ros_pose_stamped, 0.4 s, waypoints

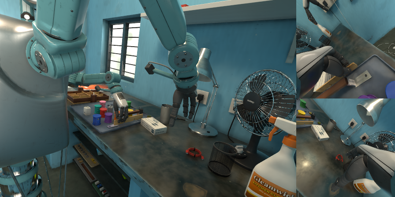R 302 -500 206, 0 0 -100, 100 0 0, 96, tips 15 -12 123, 21 106 124, 4 106 125. L 377 -151 55, 0 0 -100, 9 100 0, 0, tips 15 -39 125, 21 -53 126, 4 -55 125. Base. Camera -135 -672 376, 79 56 -25, 60 -79 13
right_pose: {position: {x: 0.3020, y: -0.5003, z: 0.2058}, orientation: {x: -0.707, y: -0.707, z: 0.000, w: 0.000}}
right_gripper: {position: 0.0960}
right_thumb: {thumb_x: 0.0150, thumb_y: -0.0119, thumb_z: 0.1231}
right_index: {index_x: 0.0212, index_y: 0.1056, index_z: 0.1243}
right_middle: {middle_x: 0.0041, middle_y: 0.1062, middle_z: 0.1253}
left_pose: {position: {x: 0.3770, y: -0.1508, z: 0.0549}, orientation: {x: 0.047, y: 0.999, z: -0.001, w: 0.001}}
left_gripper: {position: 0.0000}
left_thumb: {thumb_x: 0.0147, thumb_y: -0.0389, thumb_z: 0.1245}
left_index: {index_x: 0.0211, index_y: -0.0526, index_z: 0.1259}
left_middle: {middle_x: 0.0038, middle_y: -0.0545, middle_z: 0.1250}
base: {forward: 0.0000, left: 0.0000, turn_left: 0.000}

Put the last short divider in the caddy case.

right_pose: {position: {x: 0.3020, y: -0.5004, z: 0.2067}, orientation: {x: -0.707, y: -0.707, z: 0.000, w: 0.000}}
left_pose: {position: {x: 0.3770, y: -0.1508, z: 0.0799}, orientation: {x: 0.045, y: 0.999, z: 0.002, w: 0.000}}
left_gripper: {position: 0.0008}
left_thumb: {thumb_x: 0.0159, thumb_y: -0.0504, thumb_z: 0.1212}
left_index: {index_x: 0.0208, index_y: -0.0454, index_z: 0.1231}
left_middle: {middle_x: 0.0041, middle_y: -0.0519, middle_z: 0.1240}
base: {forward: 0.0001, left: 0.0005, turn_left: 0.000}
